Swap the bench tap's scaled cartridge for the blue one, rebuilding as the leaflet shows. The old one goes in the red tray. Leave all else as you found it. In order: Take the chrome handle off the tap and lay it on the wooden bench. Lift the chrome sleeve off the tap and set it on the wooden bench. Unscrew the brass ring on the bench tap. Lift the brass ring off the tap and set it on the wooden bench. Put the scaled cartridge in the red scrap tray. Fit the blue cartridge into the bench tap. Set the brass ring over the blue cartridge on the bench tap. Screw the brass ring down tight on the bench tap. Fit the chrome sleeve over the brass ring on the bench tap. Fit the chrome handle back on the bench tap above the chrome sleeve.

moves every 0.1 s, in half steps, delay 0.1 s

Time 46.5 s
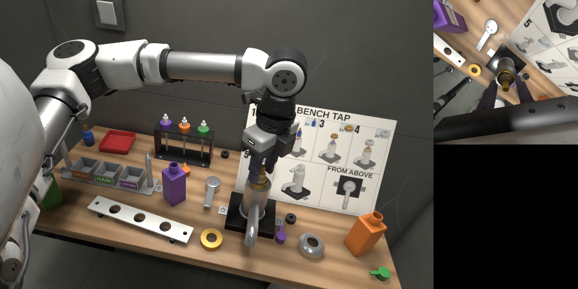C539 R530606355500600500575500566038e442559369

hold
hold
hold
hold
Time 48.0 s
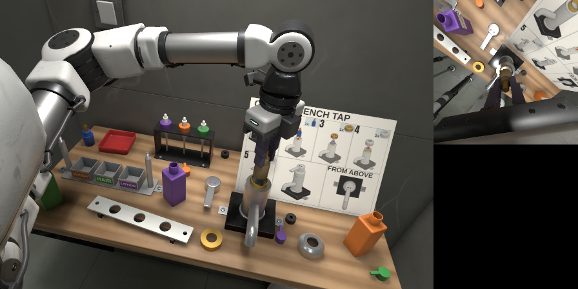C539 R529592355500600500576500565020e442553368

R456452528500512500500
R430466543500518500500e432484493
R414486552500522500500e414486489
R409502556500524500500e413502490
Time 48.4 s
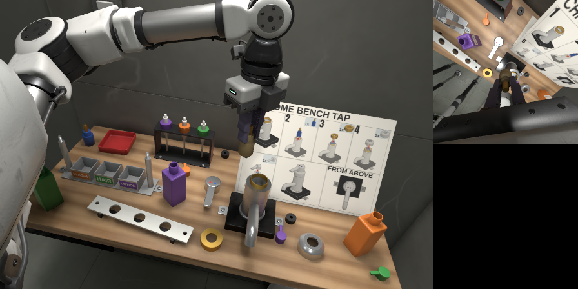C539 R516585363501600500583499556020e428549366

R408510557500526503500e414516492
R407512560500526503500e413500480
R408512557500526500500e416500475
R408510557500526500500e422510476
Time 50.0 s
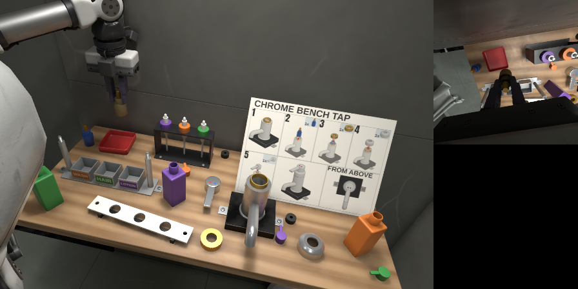C539 R440602412500600500599500485020e378558346

R467590520500510500500
R483586510
R492566503
R498542501
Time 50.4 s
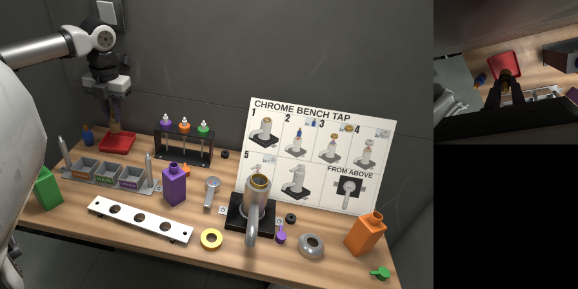C539 R435620415500600500598500481020e376567346

R500520500
hold
hold
hold
R500508500
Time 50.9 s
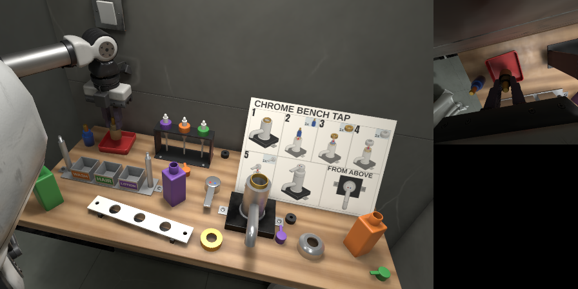C539 R435622415500600500598500481020e375569346

R500520500
R500528500
R500530500
R500526500
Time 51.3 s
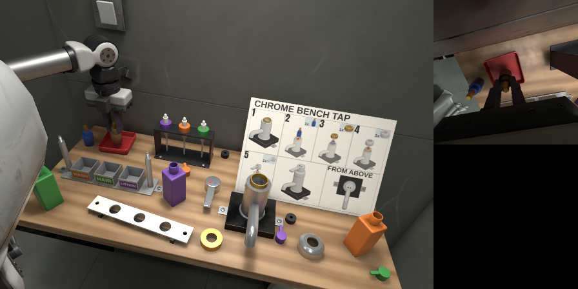C539 R435627415500600500598500481020e375571346

R500520500
hold
hold
R500502500498502501515
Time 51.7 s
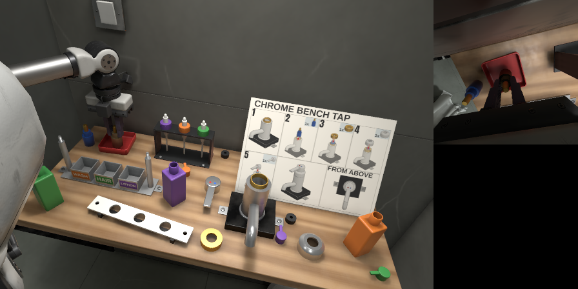C539 R435630415500600500598500481020e375572346

R500498500
R500498500500500500500
R500496500
R500488500
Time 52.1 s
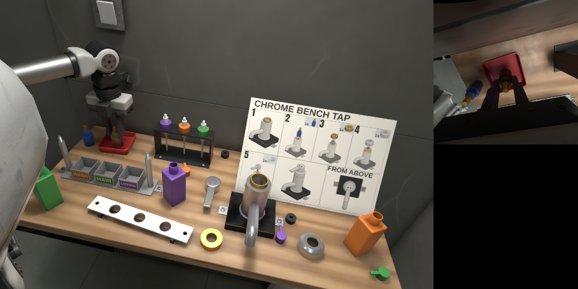C539 R435629415500600500598500481035e375572346

R500474500
R500452500
R494434499
R474430502
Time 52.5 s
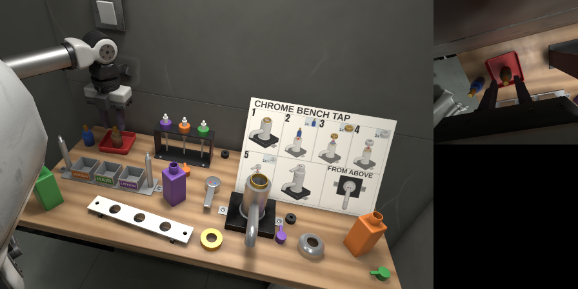C539 R435620415500600500598500481035e375567346

R450440503500500500503
R427466502
R415492504
R428520504
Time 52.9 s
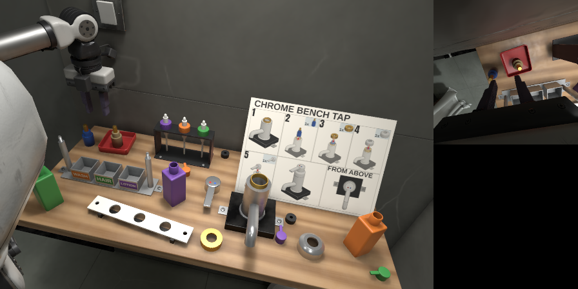C539 R421612415500600500598500481038e371564340

R451536502
R476538501
R493528500
R500516500
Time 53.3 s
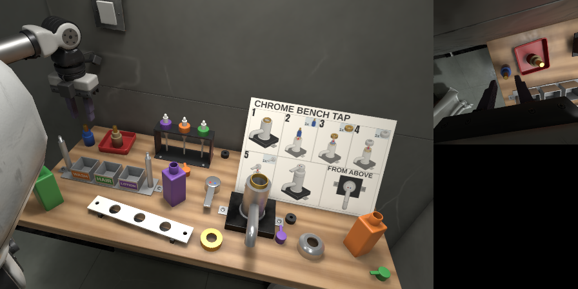C539 R414619416500600500598500481038e368568338

hold
hold
hold
R502512499
R500526497
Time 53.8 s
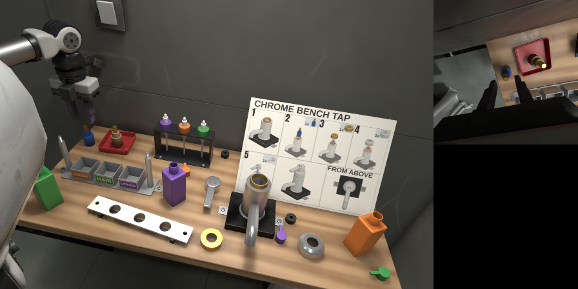C539 R414620416500600500598500481038e368568338

R499540496
R499546498
R500540500
R500526500
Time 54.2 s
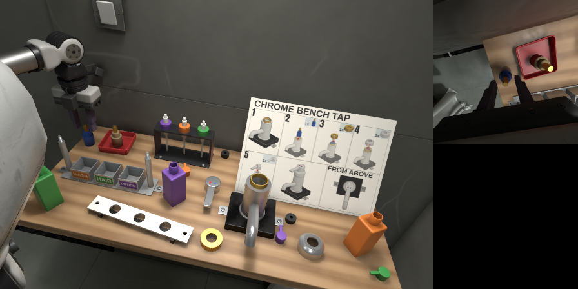C539 R414628415500600500598500481038e367572338

R500512500
R500504500
hold
R500500500500500500462
hold
